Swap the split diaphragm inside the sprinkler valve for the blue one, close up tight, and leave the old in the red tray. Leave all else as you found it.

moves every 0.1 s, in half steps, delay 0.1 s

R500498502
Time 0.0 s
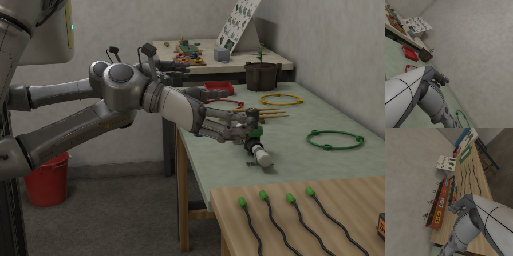C518 R518569494593510535531532410104t509490633i525612635m507613635r489613631e391586466 L485580639590507456456503410104t509510633i525388635m507387635r489387631e345591624

hold
Rr500489501
R498500500r499455493 L498498502
Ri501500500r499437468
Rr500445443
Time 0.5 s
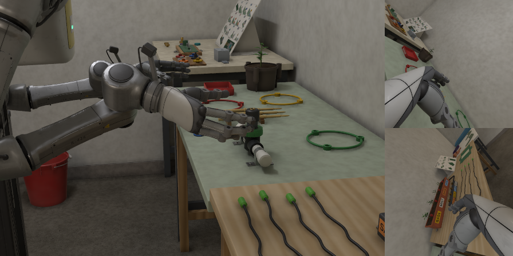C518 R518569494593510535531533411104t509490633i525612635m507613635r488569623e391586466 L485580639590507456456503410104t509510633i525388635m507387635r489387631e345591624

Rr501474449
hold
hold
R500498502t500502501i500499500r500500497
R508494510494494498500t501506501i500496501m500496500e502506508
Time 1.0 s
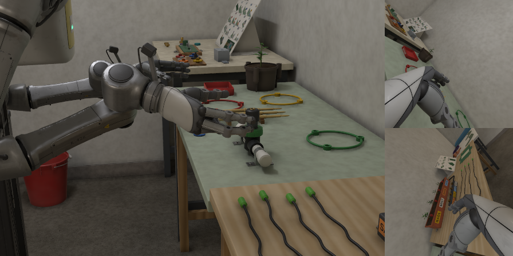C518 R518569494593510535531533411104t509490633i526612635m507613635r489543573e391586466 L485580639590507456456503410104t509510633i525388635m507387635r489387631e345591624

R515492523486484495500t501509501i500493501m500493500e505510514
R528488543472470491500t502510500i500490500m500490500e516510507
R541482564461458486500t501507500i500490500m500489500e537496472
R548480582451446482500i500498499m500495500e565472433
R547482594445438477500i500498500m500495500e586456410
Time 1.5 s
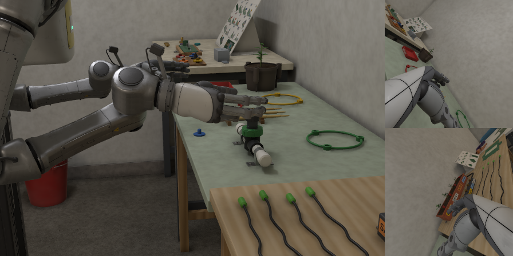C518 R526565509580515559559503419082t511502634i526600636m506600635r489543571e399586461 L484579639590507456456503410104t509510633i525388635m507387635r489387631e345590624

R543486602445432475500t500501500i500498500e605446407
R537490604445430475500t500504500i500498500e618438416
R531494604447430473500t501518500i499492500m500492499r500501498e628430428
R525498601449428474500t500501500i500499500m501500500r500501500e635426442
R519502595449428474500i500501500m500502500
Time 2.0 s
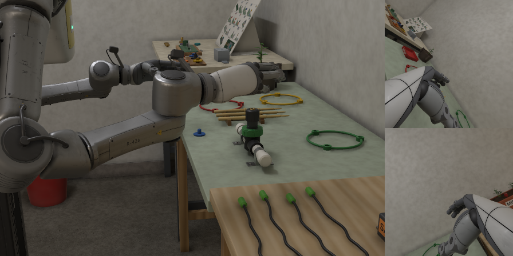C518 R534564535543534584587460471067t512511634i525595636m506594635r489544570e424574445 L485579639590507457456503410104t509510633i525388635m507387635r489387631e345590624

R514506589449426474500
R508512582449426474500
R506514576451426474500
R504518572451426474500e643420531
R503522570449428474500e638428551
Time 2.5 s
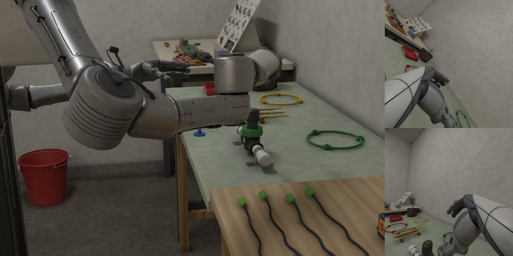C518 R536569558500566575567444549078t511504634i526598636m506598635r489544571e462553440 L485580639590507457456503410104t509510633i525388635m507387635r489387631e345591624

R503526568449430472500e635434571
R503530570449430470500
R503530570448430467500
R503528566448432467500
R503522554453440470500
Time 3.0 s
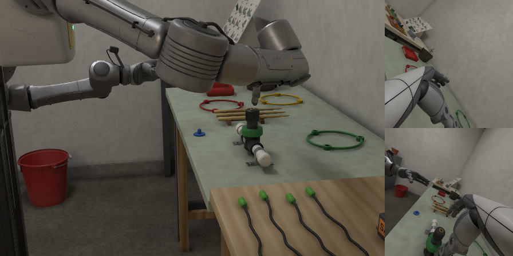C518 R536579575487594531503469595078t511504634i526598636m506598635r489544571e496537461 L485580639590507457456503410104t509510633i525388635m507387635r489387631e345591624

R504516540459450474500
R503508524469466480500
R501502514481480487500
R500500504492490494500
hold
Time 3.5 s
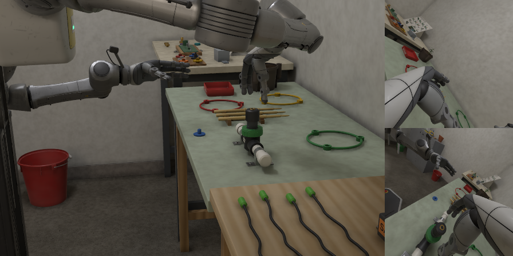C518 R538583581500600500467500594078t511504634i526598636m506598635r489544571e512526483 L485580639590507456456503410104t509510633i525388635m507387635r489387631e345590624

hold
R498498500
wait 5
R496498500
hold
hold
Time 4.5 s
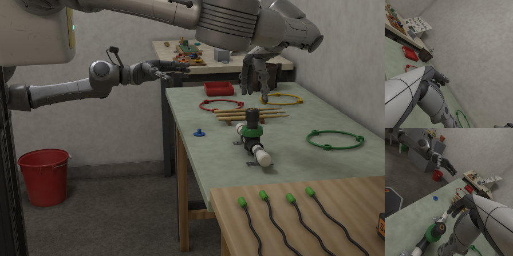C518 R538583581500600500466500594078t511504634i526598636m506598635r489544571e512525483 L485580639590507456456503410104t509510633i525388635m507387635r489387631e345590624

hold
R496508504t500502500i500497500m500497500
R494520510t500505500
R493538516t501523499i499489500m500489499r500500498
R493554518t500501500i500499500m500499500r500499500
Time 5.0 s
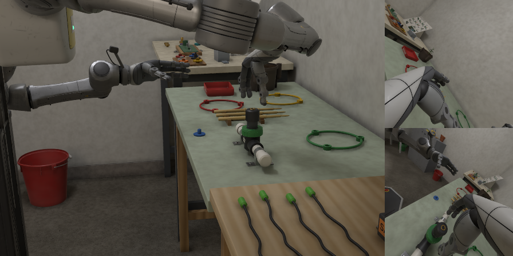C518 R537587582500600500466500594072t511507634i525595636m506595635r489544571e512527484 L485580639590507456456503410104t509510633i525388635m507387635r489387631e345590624

R493560512
R496558504
R498556502
R498554500
R498542500
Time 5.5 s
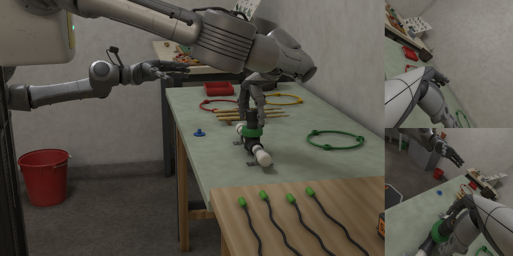C518 R537604585500600500466500594071t511507634i525595636m506595635r489543571e511537488 L485580639590507456456503410104t509510633i525388635m507387635r489387631e345590624

R498528498
R498512500
hold
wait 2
R498498500t500502500i500497500m500497500
Rt501505500i500494500m500493500
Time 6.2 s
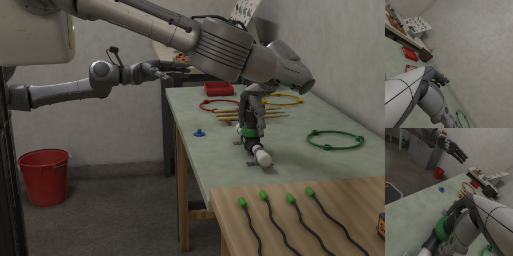C518 R537608585500600500466500594071t511507634i525594636m506595635r489543571e510539489 L485580639590507456456503410104t509510633i525388635m507387635r489387631e345590624

R498498500500498500500t501509500i500490500m500490500
Rt502510500i500489500m500489500
Rt502510500i500489500m500489500
Rt502510500m500501500
R498498498500498498500t500508499i500496499m500496499
